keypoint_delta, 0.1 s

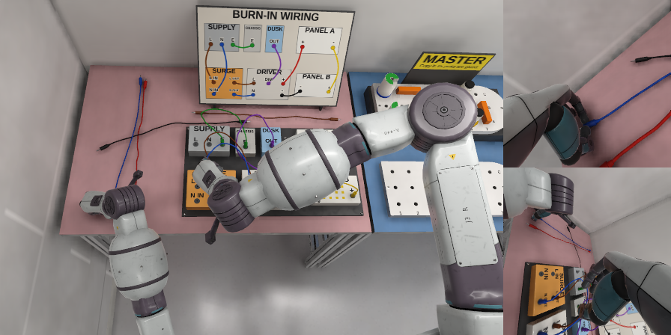R -9 974 405, 33 87 37, -73 0 68, 33, tips 21 31 153, 34 84 155, 9 85 155. L -380 1209 379, -1 100 -1, 98 1 -18, 0, tips 24 -45 132, 29 -70 135, 9 -55 79. Base. Camera 1201, 7 91 41, 100 -7 0

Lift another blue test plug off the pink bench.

R476513506504499498497499504t500499500i500500500m500500500 L501468501501501502501501502t502490495i501511495m500500500 B500500500
